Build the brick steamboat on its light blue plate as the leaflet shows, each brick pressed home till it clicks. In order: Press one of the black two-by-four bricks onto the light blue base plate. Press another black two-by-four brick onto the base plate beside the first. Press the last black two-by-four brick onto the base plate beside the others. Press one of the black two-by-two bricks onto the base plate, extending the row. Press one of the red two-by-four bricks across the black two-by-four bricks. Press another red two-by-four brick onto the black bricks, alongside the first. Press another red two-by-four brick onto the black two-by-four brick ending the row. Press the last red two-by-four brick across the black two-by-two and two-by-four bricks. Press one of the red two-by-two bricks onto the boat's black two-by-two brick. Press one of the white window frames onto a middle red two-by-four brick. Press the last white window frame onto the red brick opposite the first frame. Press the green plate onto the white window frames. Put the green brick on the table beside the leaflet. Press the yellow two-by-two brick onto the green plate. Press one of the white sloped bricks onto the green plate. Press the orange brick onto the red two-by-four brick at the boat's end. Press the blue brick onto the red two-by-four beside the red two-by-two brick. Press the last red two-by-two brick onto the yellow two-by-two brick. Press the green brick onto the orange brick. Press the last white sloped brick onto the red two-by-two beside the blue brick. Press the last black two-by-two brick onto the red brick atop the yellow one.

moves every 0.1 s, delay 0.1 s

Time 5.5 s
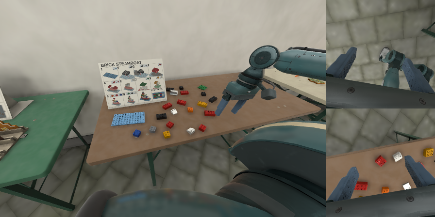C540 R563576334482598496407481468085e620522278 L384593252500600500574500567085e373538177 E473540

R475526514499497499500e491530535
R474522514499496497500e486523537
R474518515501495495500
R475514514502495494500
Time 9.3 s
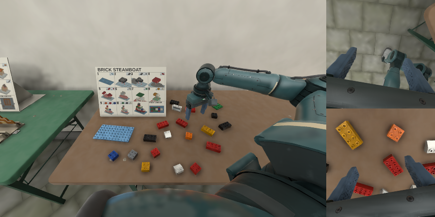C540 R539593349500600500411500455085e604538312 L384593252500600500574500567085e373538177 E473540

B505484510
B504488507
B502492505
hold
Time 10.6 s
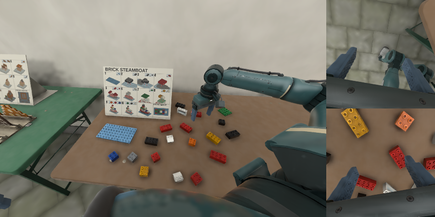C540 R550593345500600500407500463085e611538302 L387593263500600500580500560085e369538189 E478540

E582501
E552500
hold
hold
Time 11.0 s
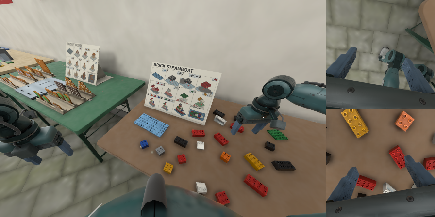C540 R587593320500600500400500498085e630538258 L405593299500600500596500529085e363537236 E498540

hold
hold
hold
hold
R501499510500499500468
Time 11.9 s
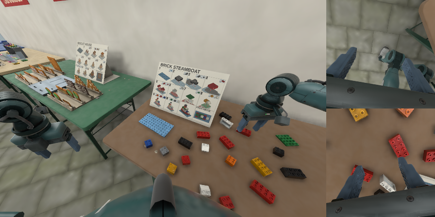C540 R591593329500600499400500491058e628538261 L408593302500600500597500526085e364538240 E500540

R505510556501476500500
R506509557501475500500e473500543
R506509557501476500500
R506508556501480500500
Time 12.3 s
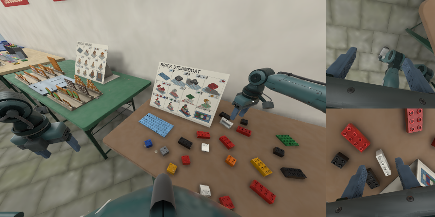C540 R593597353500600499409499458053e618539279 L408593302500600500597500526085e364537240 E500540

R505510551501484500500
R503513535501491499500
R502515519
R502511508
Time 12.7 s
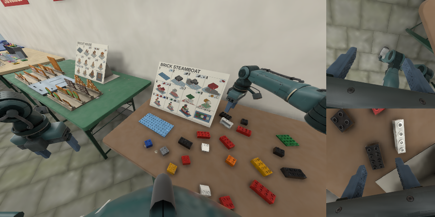C540 R595602371500600499419499442053e603541296 L408593302500600500597500526085e364537240 E500540

hold
hold
hold
R503515502
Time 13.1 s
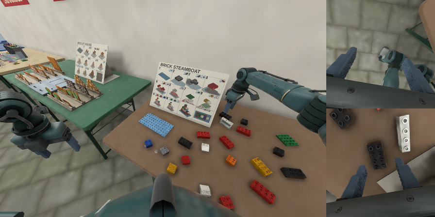C540 R595604372500600500419500442053e600543297 L408593302500600500597500526085e364537240 E500540

R505530503
R504535503
R502528502
R501517501
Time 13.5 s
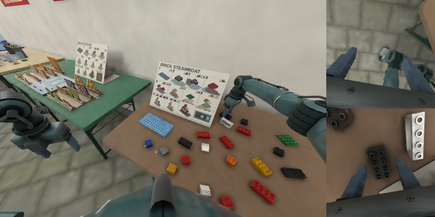C540 R597616373500600499419500442053e597547299 L408593302500600500597500526085e364537240 E500540

hold
hold
R500499500500500500467
hold
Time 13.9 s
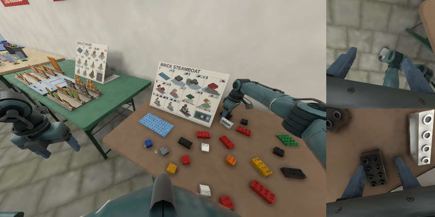C540 R597618373500600500419500442053e596550299 L408593302500600500597500526085e364537240 E500540

hold
hold
hold
hold
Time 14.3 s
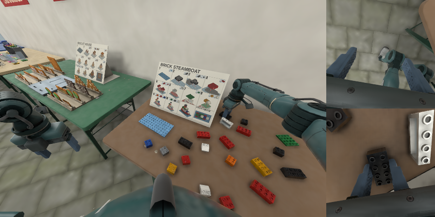C540 R597618373500600500419500442031e596550299 L408593302500600500597500526085e364537240 E500540

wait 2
R500487500
R499471499e509483496
R499454497e513476494
R496447493e515473492
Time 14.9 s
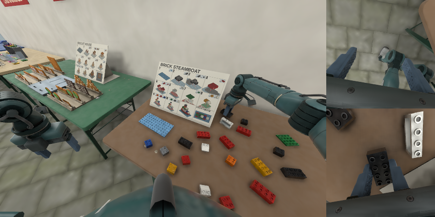C540 R597610373500600500419500442031e598546299 L408593302500600500597500526085e364537240 E500540

R488459481e524481482
R480477467e531489476
R472492460e529497473
R462502457e522500479
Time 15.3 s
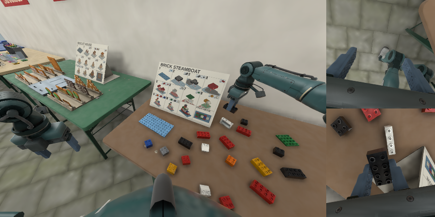C540 R591595363501600500419501442031e608538292 L408593302500600500597500526085e363537240 E500540

R453507460499501500500
R446509467499504500500
R440509477499513501500
R436509488500525501500
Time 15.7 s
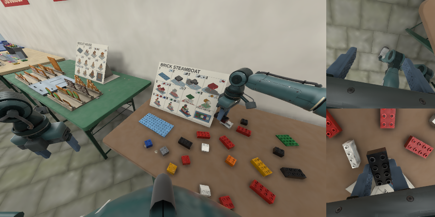C540 R570598348501600500416501446031e613539286 L408593302500600500597500526085e363538240 E500540

R434509496500533501500
R434508502500537501500e462504531
R436507506499539501500e458502530
R436507507500539501500
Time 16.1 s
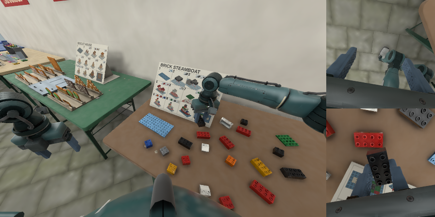C540 R542601347500600500400500492031e602542296 L408594302500600500597500526085e364538240 E500540

R436507507500539500500
R436506507500538501500
R438509507501532501500
R441513507501522500500e444506513
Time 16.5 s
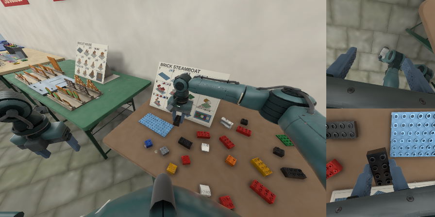C540 R514604350499600499411500546031e580544307 L408593302500600500597500526085e364537240 E500540

R454518506500512500500e454507507
R474523504
R491520502501501501500
R498510501
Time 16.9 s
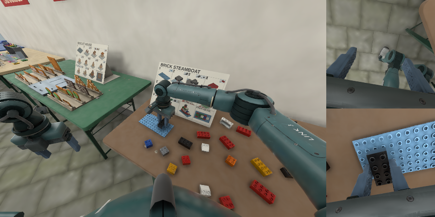C540 R498612351499600500419500559031e561548311 L408593302500600500597500526085e364537240 E500540

R500502500
hold
hold
R500503500
R498506499
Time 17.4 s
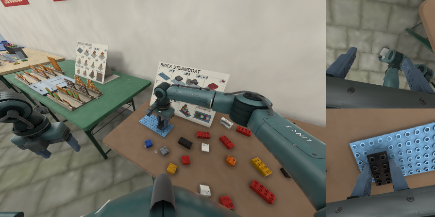C540 R498614352499600500419499559031e561549311 L408593302500600500597500526085e364537240 E500540

R498507499
R499507500
R500509500
R500511500
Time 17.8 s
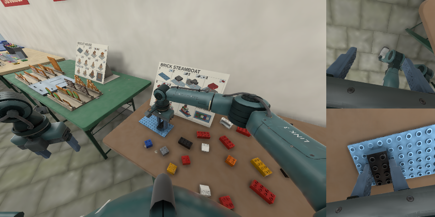C540 R497616351499600500419499559031e560550310 L408593302500600500597500526085e364538240 E500540

R501512500
hold
hold
R500512500
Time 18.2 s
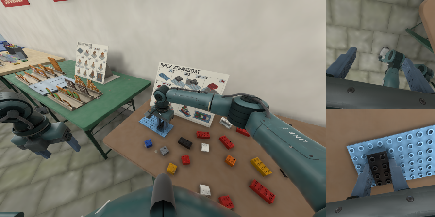C540 R497617352499600501419499559031e560551311 L408593302500600501597500526085e364538241 E500540

R500513500
R500513500
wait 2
R500515500
R500514500
R500509500
R500503500500500500510
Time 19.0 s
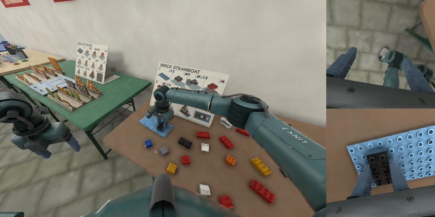C540 R497617352499600501419499559031e560551311 L408593302500600501597500526085e363538241 E500540

R500502500
hold
hold
hold
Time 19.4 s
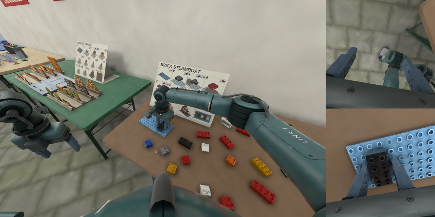C540 R497617351499600501419499559041e560551310 L408593302500600500597500526085e364537240 E500540

hold
R502485499
R506471498500500500540e510483502
R522466494500500500540e527479500
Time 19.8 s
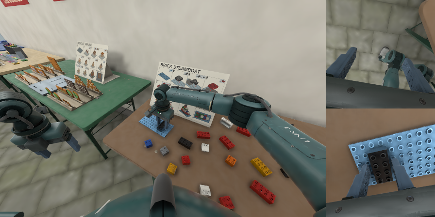C540 R498613351499600501419499559041e561550310 L408593302500600500597500526085e364537240 E500540

R542471488499499500540
R556483483499497501534
R563494481500495500500
R565500480500493500500e560496475
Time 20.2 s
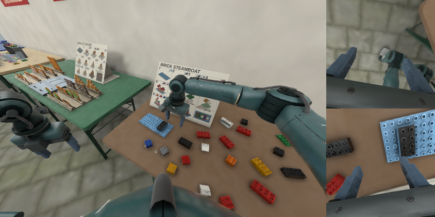C540 R516603346498600501418498557074e578544308 L408593302500600500597500526085e363537240 E500540

R565501480499492499500
R565501480499492499500
R566501480499491500500
R566500480500491500500
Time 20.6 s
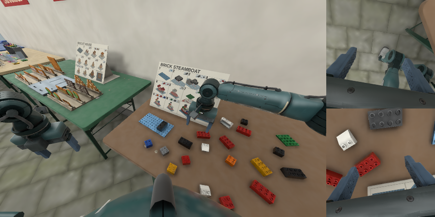C540 R544603337499600500412499547085e603543295 L408593302500600500597500526085e364537240 E500540

R564501480500491499500
R563502478499492499500e536495452
R562502476499492499500e532493449
R562502473500491500500
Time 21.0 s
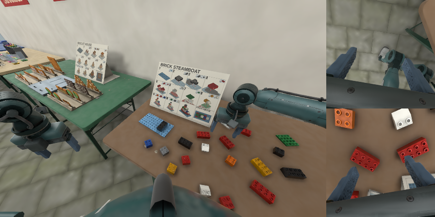C540 R572604328499600500406499535085e621542275 L408593302500600500597500526085e364538240 E500540

R561504470500491500500
R559505468500492499500
R556506466500492499500
R554507463499492499500
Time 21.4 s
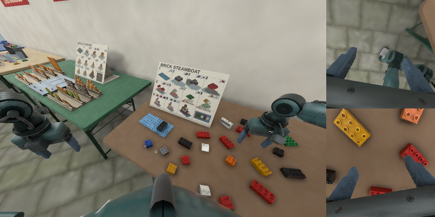C540 R598605314499600501403499523085e631540251 L408594302500600500597500526085e364538240 E500540

R553507461499492500500
R552508460500494500500e500494448
R548509462500496499500e497496456
R535512472500498499500e497499470
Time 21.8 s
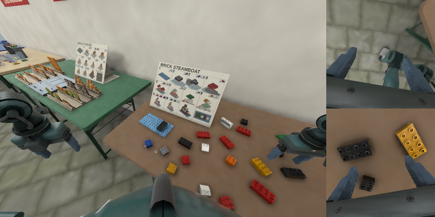C540 R620608297499600500401499513085e633536228 L408593302500600500597500526085e364537240 E500540

R521514484e497497486
R510511493e500500496
hold
hold
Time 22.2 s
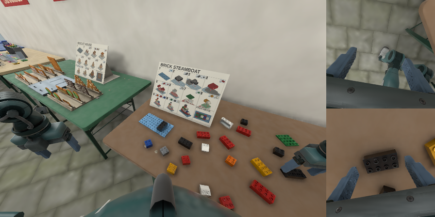C540 R629613291500600500401500512085e632536219 L408593302500600500597500526085e364538240 E500540

hold
hold
hold
R499510500
R499518500500500500467
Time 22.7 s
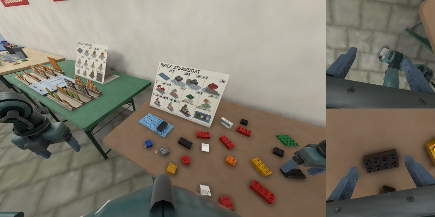C540 R628613291500600500401500512085e632536219 L408594302500600500597500526085e364538240 E500540

R499514499
R500505499
hold
hold
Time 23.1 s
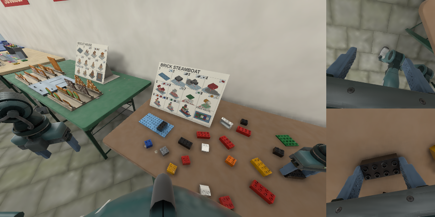C540 R628618291500600500401500512063e632536221 L408594302500600500597500526085e364538240 E500540

hold
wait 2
R495487502
R488476506
R471477514500499500500
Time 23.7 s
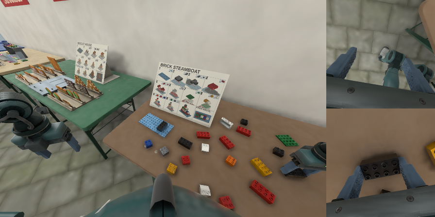C540 R627615292500600500401500512063e632536220 L408594302500600500597500526085e363538240 E500540

R454485523500497500500
R445490528500493500500
R442493528499489500500
R442494528500486501500
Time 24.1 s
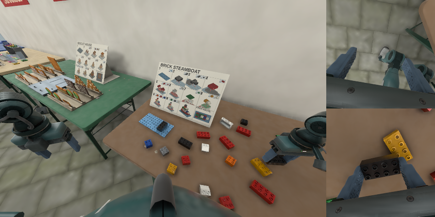C540 R607608302500600500400500505063e633537230 L408594302500600500597500526085e364538240 E500540

R442495528500484501500
R442495528500483500500
R442495529500484500500
R442495529500484500500e479503558
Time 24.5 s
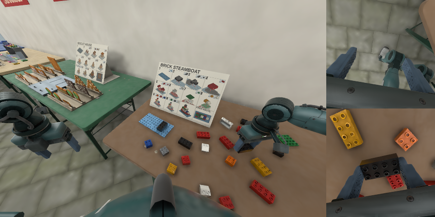C540 R582606314500600500402500481063e631541253 L408594302500600500597500526085e364537240 E500540

R441495528500483501500e472501558
R441495528500483501500e466500556
R441497528500484500500
R442498527501484500500
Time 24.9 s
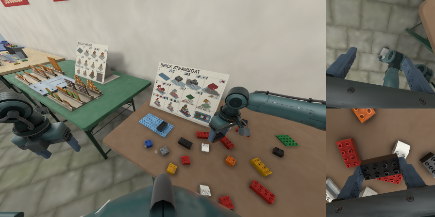C540 R557604326500600499409499458063e619542279 L408594302500600500597500526085e364538240 E500540

R441498527501483501500
R442497527501484501500
R441498528500484500500e447499535
R441498528500484500500e444497530
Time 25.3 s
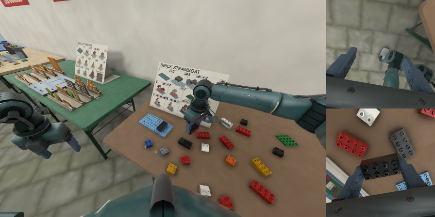C540 R531604338500600499422499437063e599544298 L408594302500600500597500526085e363537240 E500540

R441498527500484501500e441499525
R441498528501487501500e438498520
R442500528501490500500
R446509525501494500500
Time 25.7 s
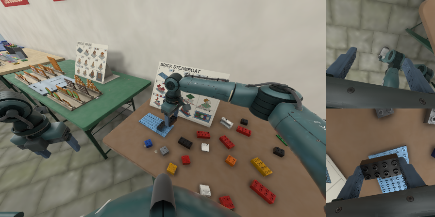C540 R506602350500600499437499422063e573541309 L408593302500600500597500526085e364537240 E500540

R454520521501497501500
R472528514
R489527507
R499517503
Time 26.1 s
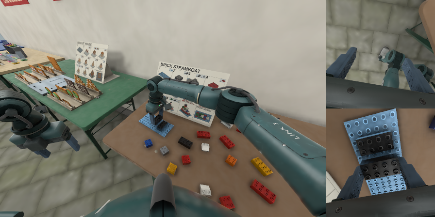C540 R490610357500600499441499419063e549546311 L408593302500600500597500526085e364537240 E500540

R501506501
hold
hold
R503502498500500499500
R504503497
